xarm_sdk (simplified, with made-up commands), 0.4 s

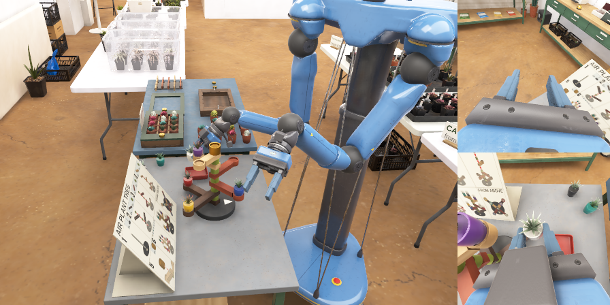R 455 -450 172, 65 -34 -68, -46 -89 1, 38. L 696 46 383, 85 15 -50, 17 -99 0, 56. Base. Camera 1343 476 989, -65 -54 -53, -65 76 2
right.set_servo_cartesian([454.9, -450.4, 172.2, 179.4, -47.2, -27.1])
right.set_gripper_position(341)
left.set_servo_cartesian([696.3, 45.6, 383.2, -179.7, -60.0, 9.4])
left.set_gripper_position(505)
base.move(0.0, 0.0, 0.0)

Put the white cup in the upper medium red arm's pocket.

right.set_servo_cartesian([410.5, -376.4, 206.9, 179.8, -45.4, -41.6])
right.set_gripper_position(271)
left.set_servo_cartesian([696.0, 45.6, 383.0, -179.7, -60.0, 9.4])
